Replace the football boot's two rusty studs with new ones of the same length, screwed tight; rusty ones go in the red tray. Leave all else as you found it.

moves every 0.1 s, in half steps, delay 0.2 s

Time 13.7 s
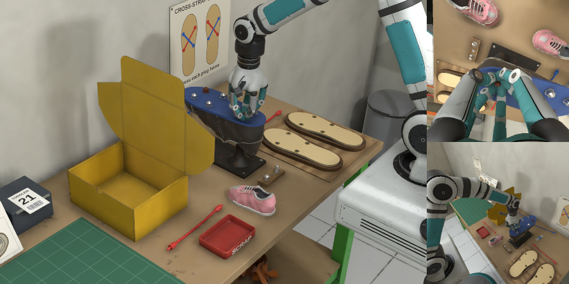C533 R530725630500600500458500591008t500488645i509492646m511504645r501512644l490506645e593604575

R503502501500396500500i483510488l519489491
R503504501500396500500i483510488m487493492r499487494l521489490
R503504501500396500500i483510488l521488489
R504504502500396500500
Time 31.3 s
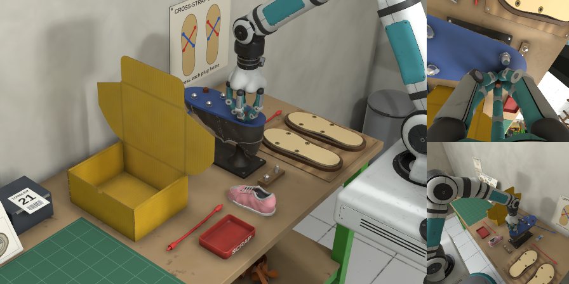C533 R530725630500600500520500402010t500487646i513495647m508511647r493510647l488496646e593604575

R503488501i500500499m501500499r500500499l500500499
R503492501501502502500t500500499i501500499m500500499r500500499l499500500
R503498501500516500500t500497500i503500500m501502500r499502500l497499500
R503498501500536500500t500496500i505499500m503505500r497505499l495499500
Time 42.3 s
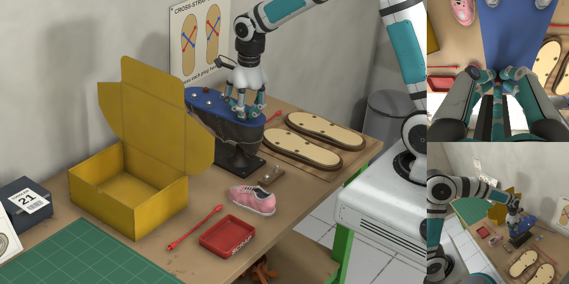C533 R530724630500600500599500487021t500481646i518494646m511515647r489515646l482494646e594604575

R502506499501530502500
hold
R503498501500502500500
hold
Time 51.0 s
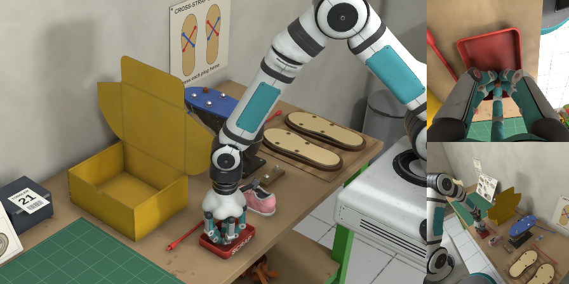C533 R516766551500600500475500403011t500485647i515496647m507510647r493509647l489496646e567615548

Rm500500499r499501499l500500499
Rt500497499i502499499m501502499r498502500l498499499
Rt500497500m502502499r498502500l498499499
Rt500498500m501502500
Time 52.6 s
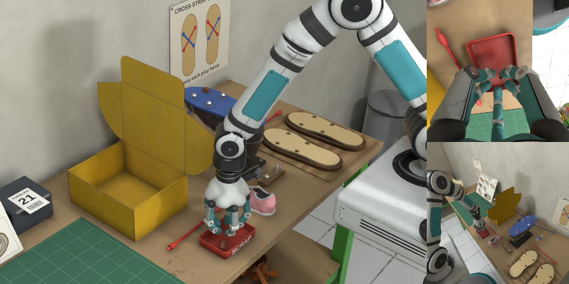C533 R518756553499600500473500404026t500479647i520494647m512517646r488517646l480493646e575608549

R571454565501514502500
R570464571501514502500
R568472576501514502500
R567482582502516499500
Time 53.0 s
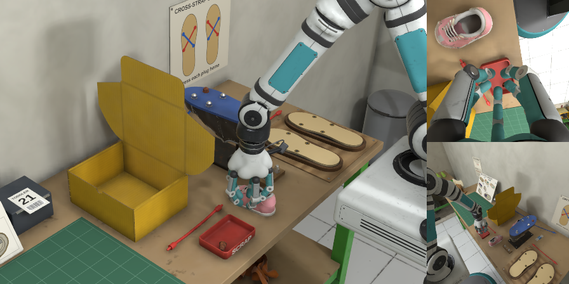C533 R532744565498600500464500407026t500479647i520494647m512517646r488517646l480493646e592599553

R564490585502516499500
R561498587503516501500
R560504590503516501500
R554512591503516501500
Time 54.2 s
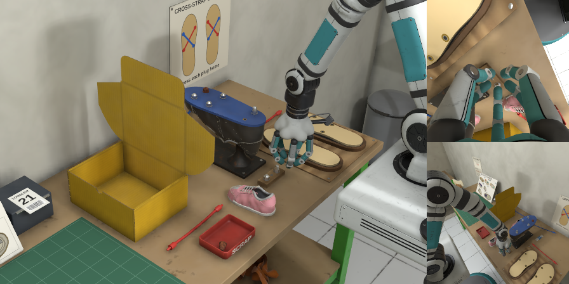C533 R561754620496600503436500424026t500479647i520494647m512517647r488517646l480493646e598604579

R485534506
R497528502501500502500
R503518501
R503508501
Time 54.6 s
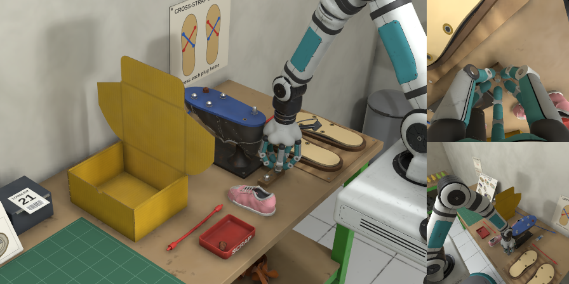C533 R555762625497600504435501424026t500479647i520494647m512517647r488517646l480493646e590610586

hold
hold
hold
Rt500504500i497501500m498497500r501498500l502501500
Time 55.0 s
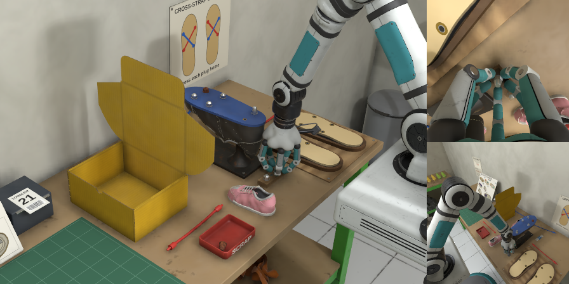C533 R555765625497600504435501424026t500479647i520494647m512517647r488517646l480493646e589612587

R502500499t500505500i495502500m497496500r502497500l504502500
Rt500505500m497496500r502497500
R502500499t500505500i495502500m497496500r503496500l504501500
R502502499t500505500i501500500m497496500l504501500
Rt500505500i502499500m497496500r503496500l504501500
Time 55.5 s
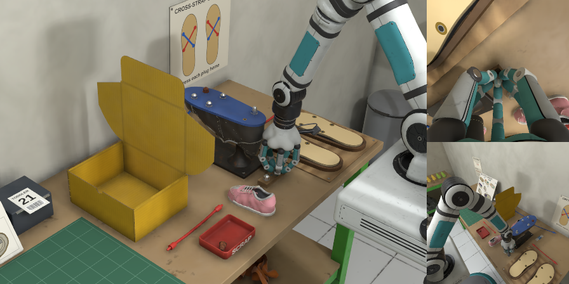C533 R555765625497600504435501424018t500484647i516495647m510514647r490514646l483495646e589612587

Rt500500499m500499500r503496500l505501500
Rt500505497i495502498m497496497r502497498l504501498
Rt500510494i487504494m493490493r506491493l510503493
Rt500515492i482506490m489485489r509487489l515506489
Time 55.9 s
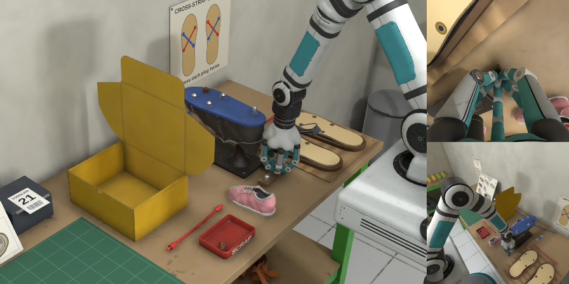C533 R555765625497600504435501424013t500485648i517495647m509512647r492512647l486495647e589612587

R502498499m489485488r510486489l516506489
R502488499t500514492m489485489l516505490
R503474498l516504490
R513452495m489486489
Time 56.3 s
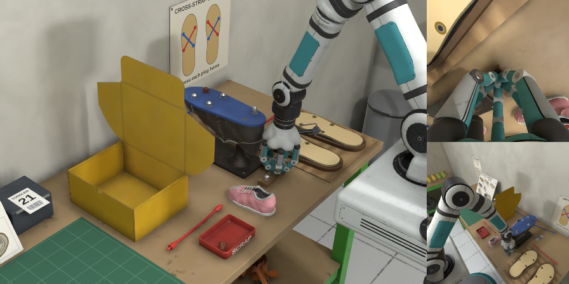C533 R555765625497600504435501424010t500487647i512496645m508510646r493511646l487496646e589612587

R521432493
R528416489500496500500
R530406488500490500500
R520400491499482498500
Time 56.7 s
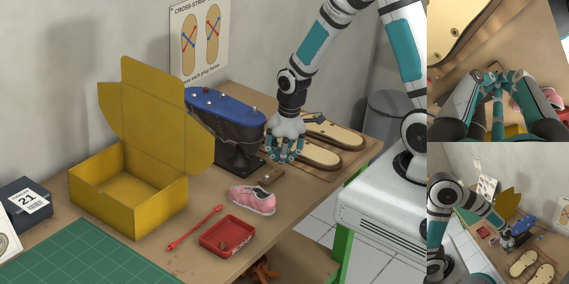C533 R558753624496600504435501424010t500487647i512497645m507511646r492511646l487496646e595606581

R510398497498474497500
R503398501498468497500
R497402502498466497500
R482418505498466497500
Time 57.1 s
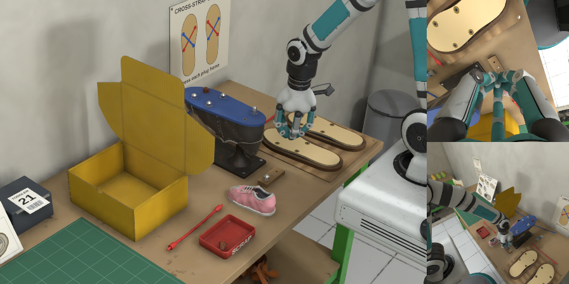C533 R561731622497600504448501415010t500487647i512497645m507511646r492511646l487496646e608596567

R466440510499466498500
R451464514499464498500i485503491r509486490l516503490
R443482516498464497500
R435492519499466498500
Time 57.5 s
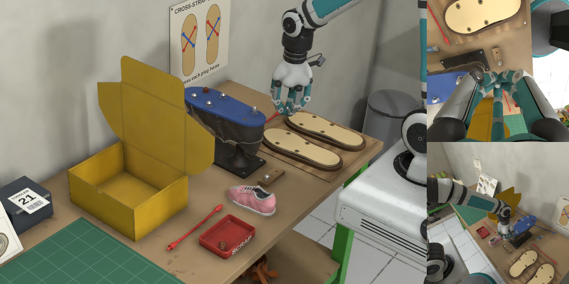C533 R556715624498600503472502404010t500487647i512497645m507511646r492511646l487496646e614594560

R432498518499466498500
R435500516499468498500
R443502516498470501500
R451510514498474501500
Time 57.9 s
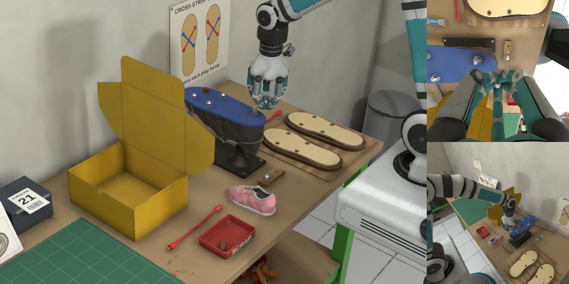C533 R541714627500600501499501400010t500487647i512496645m507510646r492511646l487496646e605597566

R460518511500480500500
R476528507500488500500
R492532502
R500526500501498502500
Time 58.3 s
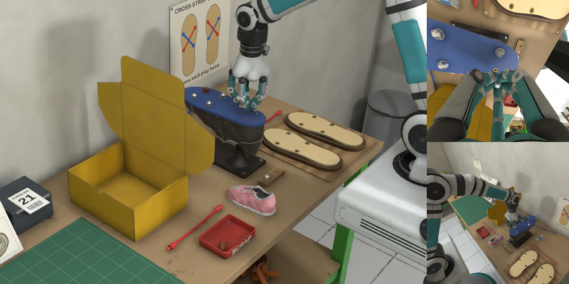C533 R531717630500600500517500401010t500487647i512496645m507510646r492511646l487496646e597601572

R503516498
R504506500
R503500501
hold
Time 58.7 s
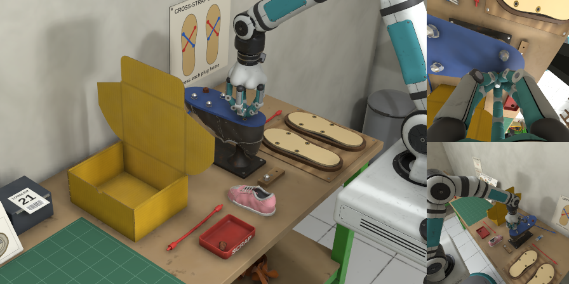C533 R530722630500600500518500402010t500487647i512496645m507510646r492511646l487496646e594603574

hold
R503504501
R504508500
R504508500
R503506501
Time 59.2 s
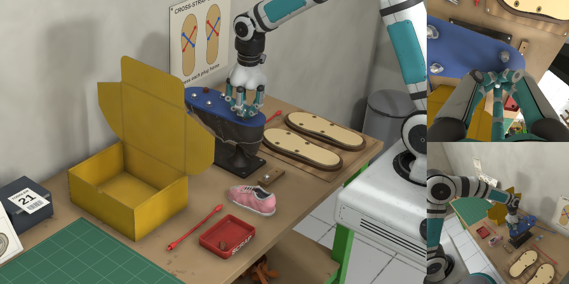C533 R530723630500600500518500402010t500487647i512496645m507510646r492511646l487496646e594603574

R503504501
R503504501
R502504499
hold
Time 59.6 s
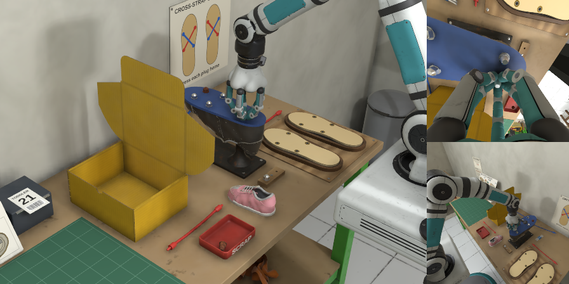C533 R530725630500600500518500402010t500487647i512496645m507510646r492511646l487496646e593604575

R502502499
hold
Ri485502491r508486490l515504491
hold
R502502499500508500500
R502502499500544500500
R502502499498582501500
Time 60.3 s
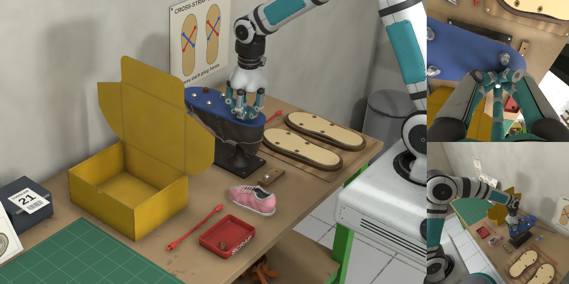C533 R530725630500600500517500402010t500487647i512496645m507510646r492511645l487496645e593604575

R502502499498600501500
R502502499500606500500
R502502499500606500500
R502502499500604500500
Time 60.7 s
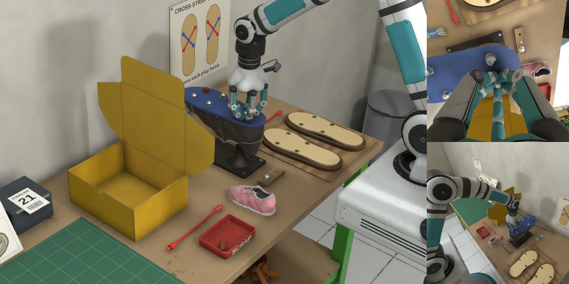C533 R530725630500600500458500409010t500487647i512496645m508510646r493511645l487496645e593604575

R502500499500604500500
R502500499498604501500
R502500499498606501500t500515491m488487490r507486491l515503491
R502500499500606500500
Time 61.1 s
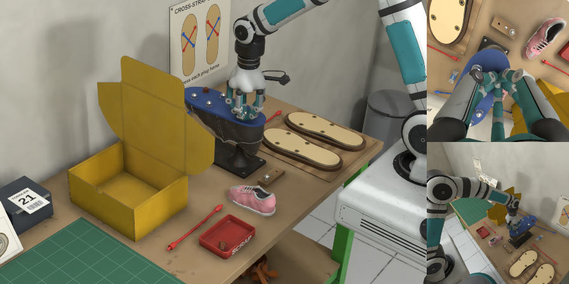C533 R530725630500600501406501466010t500487647i512496645m508510646r493511645l487496646e593604575

R502500499500604500500
R502500499501604502500
R503500501501604502500
R503500501498604501500
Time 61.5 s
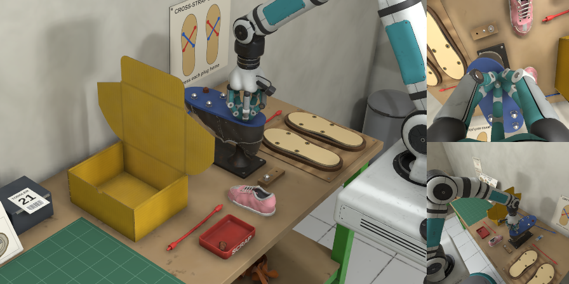C533 R530725630501600500410500543010t500487647i512496645m507510646r492511646l487496646e593604575

R503500501498604501500
R503500501500604500500
R502500499500604500500
R502500499501604502500
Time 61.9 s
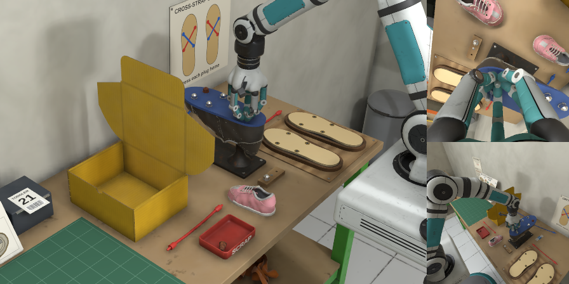C533 R530725630500600500468500595010t500487647i512496645m507510646r492511646l487496646e593604575

R503498501501602502500l516502491
R504498500500602500500
R503498498500604500500
R503496498500604500500
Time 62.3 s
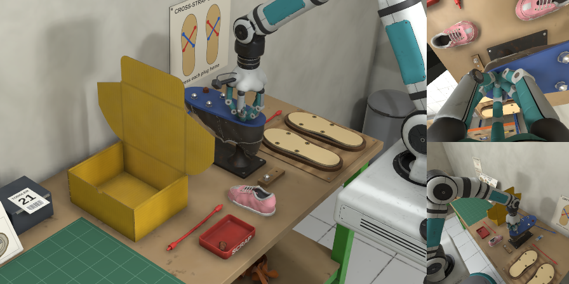C533 R530725630500600500544500590010t500487647i512496645m507510646r492511646l487496646e593604575

R503496498501604502500
R502496499501604502500
R502494499500602500500
R502494499500602500500
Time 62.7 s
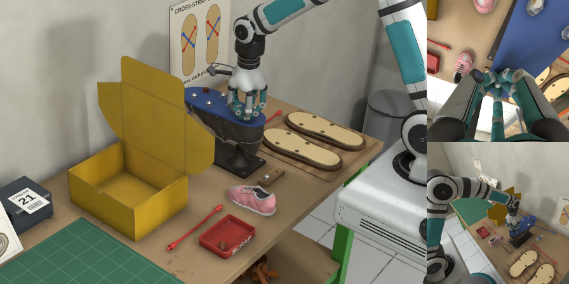C533 R530725630500600500595500531010t500487647i512496645m507510646r492511646l487495646e593604575

R502494499500602500500
R502494499500572500500
R502494499500530500500
hold
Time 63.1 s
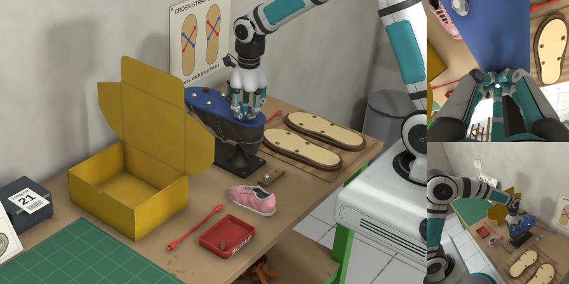C533 R530725630500600500591500458010t500487647i512496645m507510646r492511646l487495646e593604575

hold
Rt500510494i491502495m492491493r505491494l511502494
Rt500502499i498500499m498498499r501498499l503501499
R502490499t500499500i501500500m500501500r500501500l499500500
R502490499
R502492499t500500499i500500499m500500499r499500499l499499499
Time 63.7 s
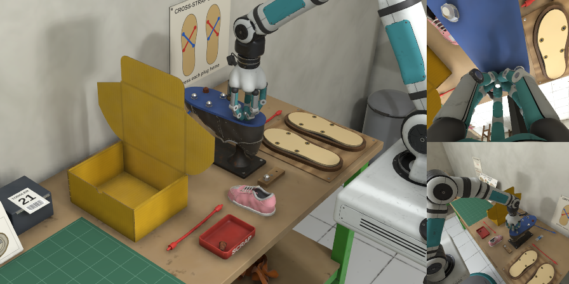C533 R530725630500600500588500452011t500486647i513496646m508511647r492511646l486495646e593604575

R502498499500498500500t500499500i501499500m501501500r499501500l498499500
R503500501500484500500t500496500i503499500m502503500r497503500l496499500
R504500500500466500500m503503499r498502500l498499500
R504498500500436500500t500497500r499502500
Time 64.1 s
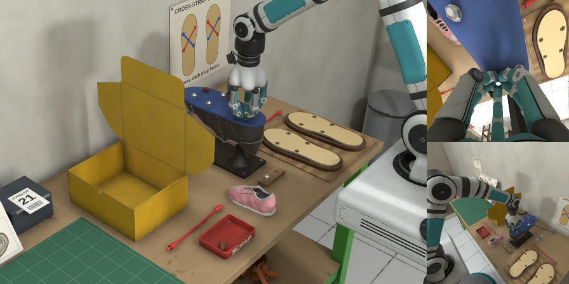C533 R530723630500600500588500453013t500485647i514495645m508512647r491512645l485495645e594604574

R502498499500410500500i501500501m502501500r499501501l499500501
R502498499500400500500i501500501m501501501r499501501
R503498501500398500500i501500501
R503498501500398500500i501500500r500501500
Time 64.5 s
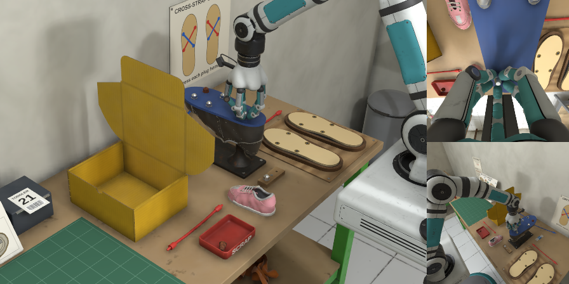C533 R530724630500600500600500497020t500481647i516495646m511515646r489514646l483494646e593604574

R503498501498398501500
R504498500498396501500
R504498500500396500500
R502498499500398500500
